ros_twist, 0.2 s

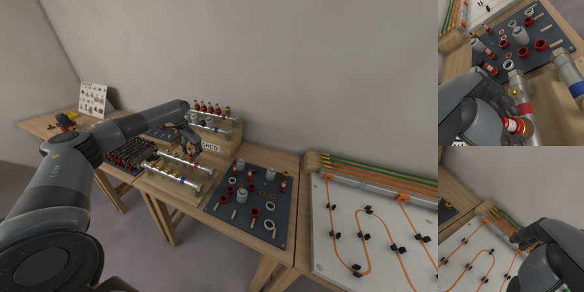R 401 -364 403, -1 0 -100, 100 0 -1, 96, tips 17 -13 122, 29 106 123, 6 107 125, -18 107 121. L 602 376 130, -6 20 -98, -19 96 21, 28, tips 17 -24 124, 25 -69 125, 6 -68 125, -13 -42 59. Base. Head 22 36. Camera 131 33 579, 75 30 -58, 37 -93 0

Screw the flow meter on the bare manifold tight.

right_twist: {linear: {x: 0.000, y: 0.000, z: 0.000}, angular: {x: 0.00, y: 0.00, z: 0.00}}
right_gripper: {position: 0.096}
right_thumb: {thumb_x: 0.000, thumb_y: 0.000, thumb_z: 0.000}
right_index: {index_x: 0.000, index_y: 0.000, index_z: 0.000}
right_middle: {middle_x: 0.000, middle_y: 0.000, middle_z: 0.000}
right_ring: {ring_x: 0.000, ring_y: 0.000, ring_z: 0.000}
left_twist: {linear: {x: 0.003, y: 0.002, z: -0.001}, angular: {x: 0.03, y: 0.00, z: 2.03}}
left_gripper: {position: 0.027}
left_thumb: {thumb_x: 0.000, thumb_y: -0.005, thumb_z: 0.000}
left_index: {index_x: 0.000, index_y: 0.000, index_z: 0.000}
left_middle: {middle_x: 0.000, middle_y: 0.000, middle_z: 0.000}
left_ring: {ring_x: 0.001, ring_y: 0.003, ring_z: 0.012}
cmd_vel: {linear: {x: 0.000, y: 0.000}, angular: {z: 0.00}}
head: {pan: 0.00, tilt: 0.00}
